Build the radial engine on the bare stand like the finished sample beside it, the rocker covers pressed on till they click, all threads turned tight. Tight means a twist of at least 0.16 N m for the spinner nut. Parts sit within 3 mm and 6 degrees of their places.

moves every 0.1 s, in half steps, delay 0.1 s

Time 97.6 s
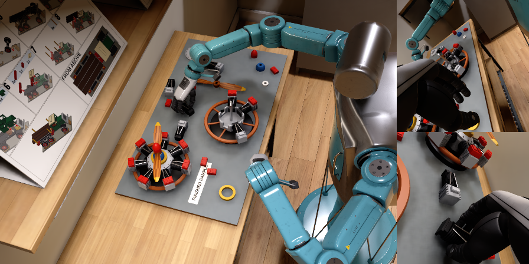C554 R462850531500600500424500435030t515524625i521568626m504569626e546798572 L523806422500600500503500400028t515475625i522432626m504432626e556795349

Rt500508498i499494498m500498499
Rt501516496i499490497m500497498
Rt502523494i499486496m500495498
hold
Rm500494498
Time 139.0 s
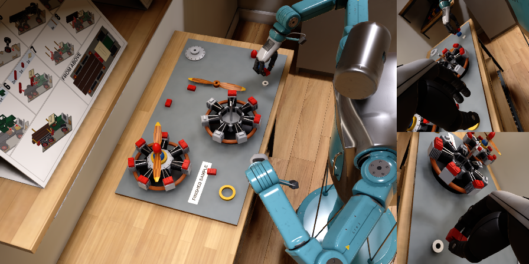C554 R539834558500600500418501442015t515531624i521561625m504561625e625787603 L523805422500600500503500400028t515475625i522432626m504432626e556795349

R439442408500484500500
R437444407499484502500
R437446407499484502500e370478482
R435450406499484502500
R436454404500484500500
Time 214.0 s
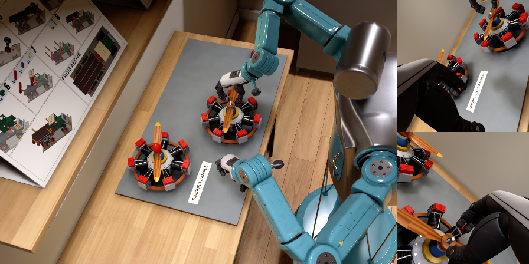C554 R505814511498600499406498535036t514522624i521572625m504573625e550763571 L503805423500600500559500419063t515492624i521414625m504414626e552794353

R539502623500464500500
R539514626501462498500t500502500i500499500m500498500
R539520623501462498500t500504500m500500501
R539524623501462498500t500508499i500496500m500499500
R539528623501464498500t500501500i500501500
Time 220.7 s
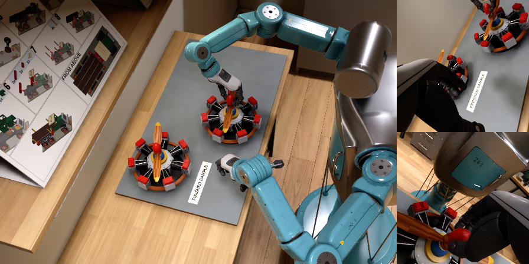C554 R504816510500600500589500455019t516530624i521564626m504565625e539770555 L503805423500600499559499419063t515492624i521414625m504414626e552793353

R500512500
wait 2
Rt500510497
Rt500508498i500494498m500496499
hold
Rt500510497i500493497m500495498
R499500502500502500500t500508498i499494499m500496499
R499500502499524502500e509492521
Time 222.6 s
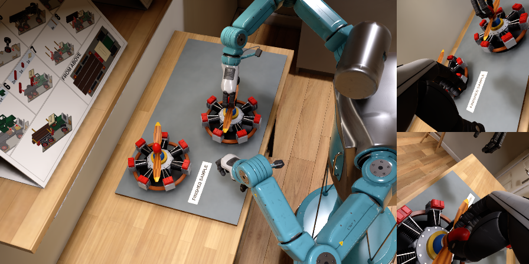C554 R505818510500600501455501411019t516531624i522564625m504566626e564756583 L503805423500600500559500419063t515492624i521414625m504414626e552794353

R502500501498576499500e527418463
R502502501500572500500e516436462
R503502500500572500500e500468473
R503502500501580498500e483494480
R501502498501588498500e464514478
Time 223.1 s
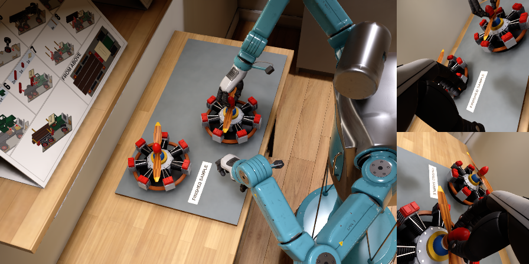C554 R505818509500600500413500452019t515531624i522564625m504566626e567743576 L503805423500600500559500419063t515492624i521414625m504414626e552794353

R500502500502596501500e449520468
R500502500502604501500
R498502499500610500500
R498500499500612500500
R498500499503602500500
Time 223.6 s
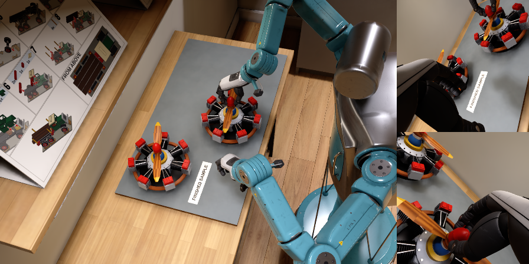C554 R505818509500600499411501545019t515531624i522564625m504566626e553743558 L503805423500600499559499419063t515492624i521414625m504414626e552794353

R500500500503582500500
R500500500500536500500t501505499i499496499m500497499
R503500500500482500500t501500500i500501500m500501500e507496510
R503500500500436500500t500499500
R506502499500406500500t499498500i500502500m500502500e534508582
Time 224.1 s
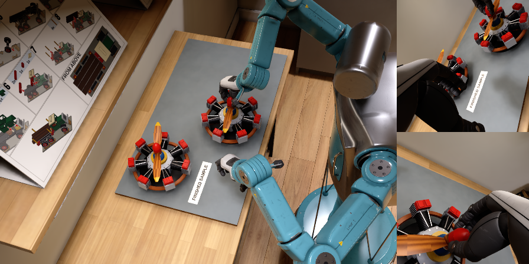C554 R504818509500600500434500575021t516530625i522565625m504566626e550743551 L503805423500600499559499419063t515492624i521414625m504414626e552794353

R504500501500394500500t499498500i500502500m500502500
R503500502500390500500t499497500i500502500m500504500e544534602
R503500502500392500500t500494500i500505500m500506500
R502500504500396500500
R502500504498402499500t500496500i499503500m500501500e532546561
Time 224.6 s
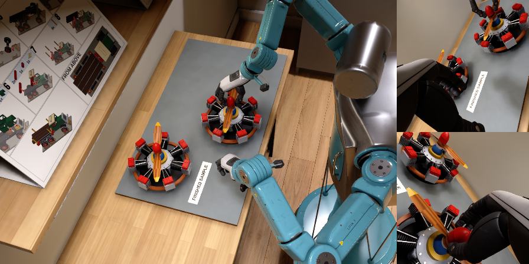C554 R505818509500600501400500494029t516526625i522569626m504571626e560749574 L503805423500600500559500419063t515492624i521414625m504414626e552794353

R499500504498408499500
R498498503499414502500e502560534
R496498502499414502500e486580527
R498502503502410501500e470590510 Le500498500
R498504503502404501500e460582493
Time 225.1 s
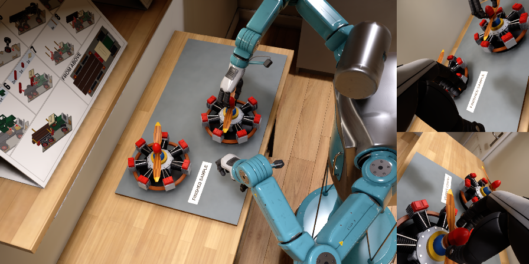C554 R505817509500600500437500422035t515522625i521572626m504572626e563764586 L503805423500600499559500419063t515492624i521414625m504414626e552794353

R498502503500396500500
R499500502500390500500
R497498500500388500500e436514431
R497500500500390500500
R497500498502390501500e437498410
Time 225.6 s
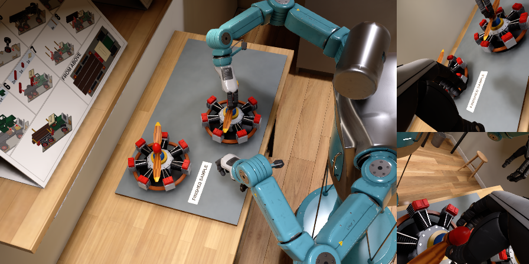C554 R505817511500600500534500406035t515522625i521572626m504572626e546778573 L503805423500600499559499419063t515492624i521414625m504414626e552793353

R497504498502398501500t500506500i500494500m500494500e448494412
R497500498502414501500
R501498498502440501500t500506500i500494500m500494500
R503500500503470502500t500505500i500493500m500494500
Rt500502500i500493500m500494500
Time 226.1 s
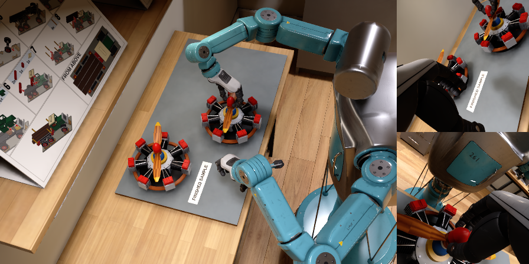C554 R505818510500600499589499454024t516527625i521566626m504566626e538778557 L503805423500600499559500419063t515492624i521414625m504414626e552794353

Rt500501499i500498499m500499499
Rt500506498i500495498m500498498
R499502502500504500500t500512497i499493497m500497498
R499500502500524500500t501514496i499490497m500495498e509494519
R498500503500550500500
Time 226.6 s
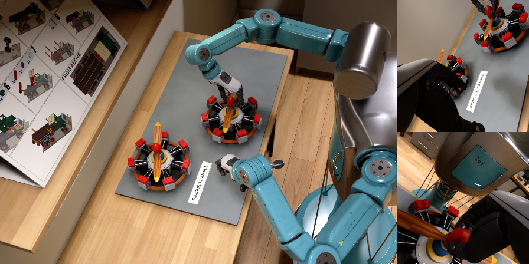C554 R505818510500600500589500454021t515529624i521565626m504564625e538778557 L503805423500600499559500419063t515492624i521414625m504414626e552794353

R499500502500578500500
R500500503500600500500t502512497e547496584
R500500503500610500500
R500500503500612500500
R502500501499612502500e567480571
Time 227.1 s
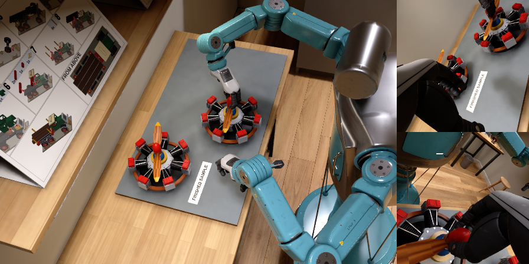C554 R505818510500600501528501404020t515530624i521565626m504565625e551776578 L503805423500600500559500419063t515492624i521414625m504414626e552794353

R502500501499612502500
R502500501497604500500e555458540
R502500501497594500500
R502500501500590500500
R503500500500590500500
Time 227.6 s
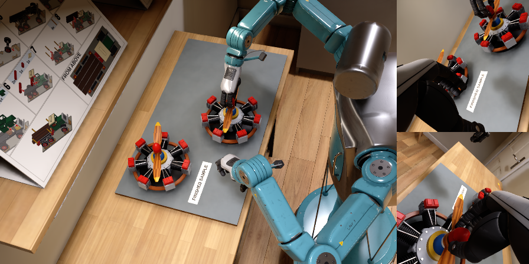C554 R505818510500600501448501415020t515530624i521565626m504565625e562769586 L503805423500600500559500419063t515492624i521414625m504414626e552794353

R501500498500590500500e499456482
R501500498500592500500e487444463
R501500498500594500500
R501500498502600501500
R501500498502606501500e454452414
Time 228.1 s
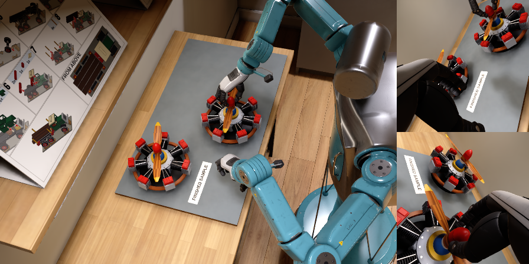C554 R505818509501600500402501480020t515530624i521565626m504565625e560757580 L503805423500600499559499419063t515492624i521414625m504414626e552794353

R500500497502610501500
R498500499502612501500e453470399
R497500500500600500500
R497500500500582500500t502511497
R500500500502538501500t501505499i500495499m500498499
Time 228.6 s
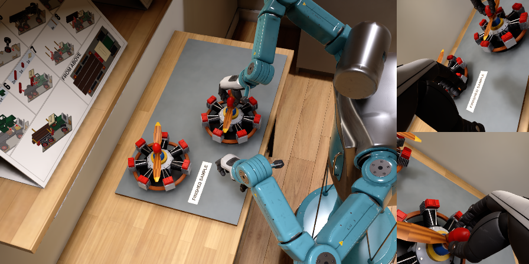C554 R504818509500600499432501573020t515529624i521565626m504564625e547749554 L503805423500600499559499419063t515492624i521414625m504414626e552794353

R503500500502482501500t500501500i500501500m500501500e507494508
R503500500500434500500t500499500i500502500
R506500499500406500500t500499500i500502500m500502500
R504500501500394500500t500498500i500502500m500503500e545522595
R503500500500390500500t500496500i500502500m500504500
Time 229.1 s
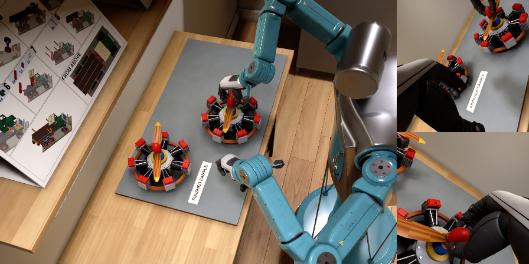C554 R505818509500600500409500541024t515528624i521568626m504567626e553751568 L503805423500600499559500419063t515492624i521414625m504414626e552794353

R503500502500392500500t500494500i500504500m500506500
R502500504500394500500m500504500e546546576
R501500506498398499500
R499500504498406499500
R498498503499410502500
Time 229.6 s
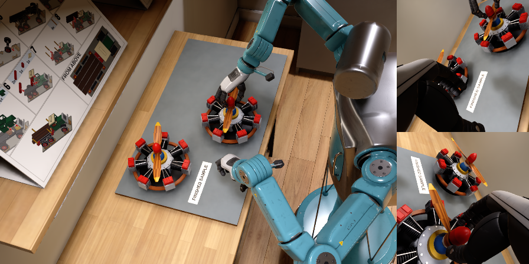C554 R506818509501600501410501457035t515522624i521572626m504572625e562760583 L503805423500600499559500419063t515492624i521414625m504414626e552794353

R498500503500410500500e486558512
R498500503500408500500e473576503
R498502503500404500500
R498502503500396500500
R497502500500390500500
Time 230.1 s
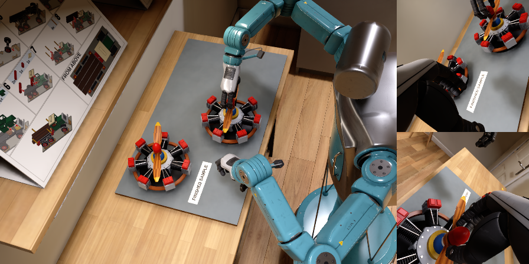C554 R505818510500600500479500402035t515522624i521572626m504572625e556777583 L503805423500600499559499419063t515492624i521414625m504414626e552794353

R496500499500388500500
R497500500500388503500
R498500499502390501500t500501500i500497500m501499500e442494410
R500500497502402501500t500506500i500493500m501495500
R500500497502418501500i500493500
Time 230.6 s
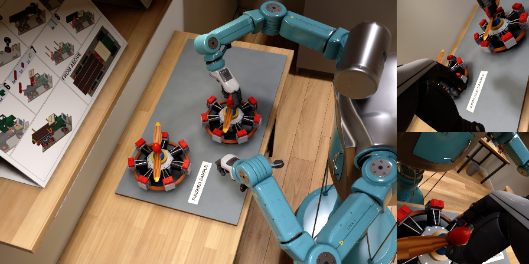C554 R505818510500600499570499429034t515522624i521571626m504572625e540779563 L503805423500600499559499419063t515492624i521414625m504414626e552794353

R500500500502446501500i500493499m500495500e478492452
R499500502503476500500t500504500i500498499m500495500
Rt500504500m500495500
R500500500502500501500t500504500i500499500m500499500
Rt500503499i500496499m500498499
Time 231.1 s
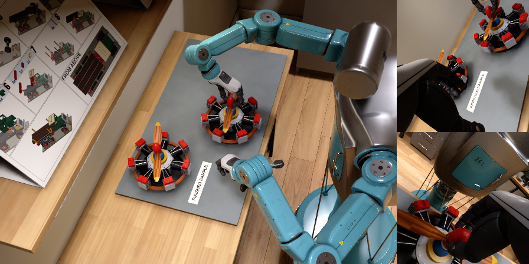C554 R505818510501600500589499455022t515529625i521566625m504566626e538778557 L503805423500600499559500419063t515492624i521414625m504414626e552794353

Rt500507498i499492498m500496498
R499500502500506500500t501512496i499490497m500495497
R499500502500530500500m500495498
R499500502500556500500t501510497i500493498
R499500502500584500500t501510497i500492498e537498572
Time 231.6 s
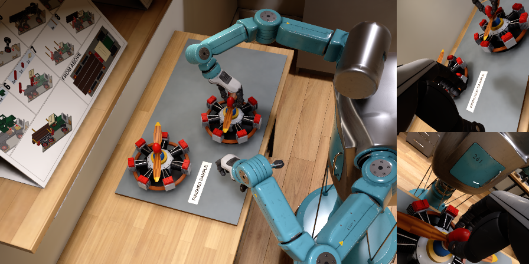C554 R505818510500600500585500448020t515530624i521564625m504566625e538778559 L503805423500600499559500419063t515492624i521414625m504414626e552794353

R499500502500602500500
R500500503500610500500
R502500501499612502500i499491497e569490585
R502500501499612502500
R502500501500610500500e563472556
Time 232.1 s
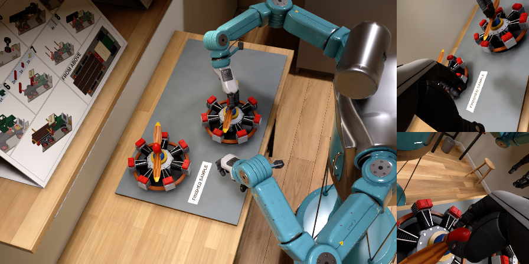C554 R505818510500600501505501400019t515531624i522564625m504566625e555776582 L503805423500600500559500419063t515492624i521414625m504414626e552794353

R502500501500604500500
R502500501499598502500
R502500501499594502500e522462507
R500500500497592500500
R501500498500594500500
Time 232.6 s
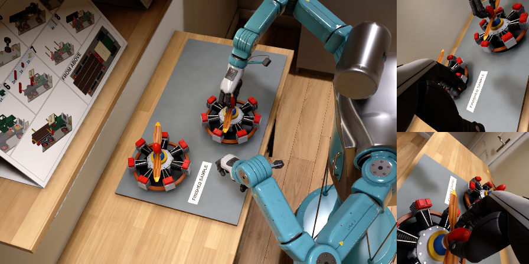C554 R505818509500600501425501434020t515531624i522564625m504566625e562767586 L503805423500600500559500419063t515492624i521414625m504414626e552794353

R501500498500600500500e472460460
R501500498500606500500
R501500498500610500500e450456423
R500500500500610500500
R498500499502612501500e448466402
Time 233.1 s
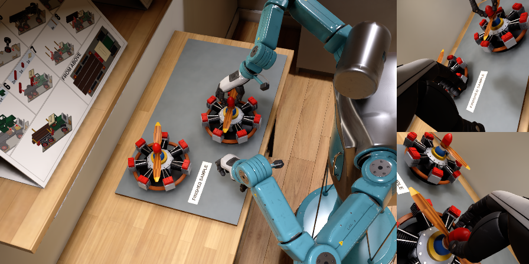C554 R505818509501600499400501510019t515531624i522564625m504566625e554759575 L503805423500600499559499419063t515492624i521414625m504414626e552794353

R498500499502606501500
R500500500503590500500
R500500500501560498500t501507499i499495499m500496499e483484445
R503500500500506500500t500502500i500499500m500499500
R503500500500454500500t500499500i500501500m500501500
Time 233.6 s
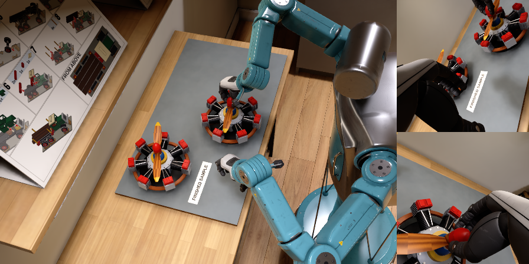C554 R504818509501600500440501580020t515530624i521564625m504566625e545753556 L503805423500600499559499419063t515492624i521414625m504414626e552794353

R504500501500416500500i500501500m500502500
R504500501500396500500t499498500i500501500m500502500e544516589
R504500501500390500500t499498500i500502500m500503500
R504498501499390502500t500494500i500504500m500504500
R503500502499392502500i500505500e554542582
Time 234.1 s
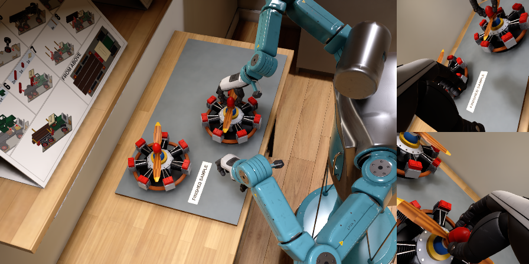C554 R505818509501600501401501511026t515528624i522568626m504569626e556759577 L503805423500600500559500419063t515492624i521414625m504414626e552794353

R502500504500396500500i500504500
R499500504498402499500t500498500i500501500
R498500503498408499500
R498500503499412502500
R498500503499412502500e485554504
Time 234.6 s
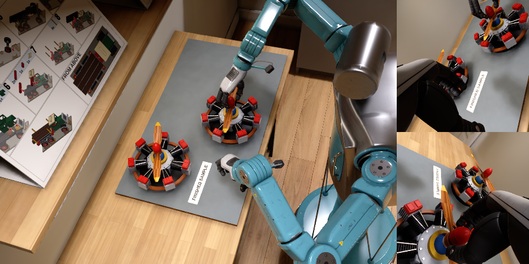C554 R506818510501600500429501430034t515522624i522572626m504572626e562769587 L503805423500600499559500419063t515492624i521414625m504414626e552794353

R498500503500410500500
R499502504501402498500
R499500502502394501500
R497500500499388502500
R496500499500388500500
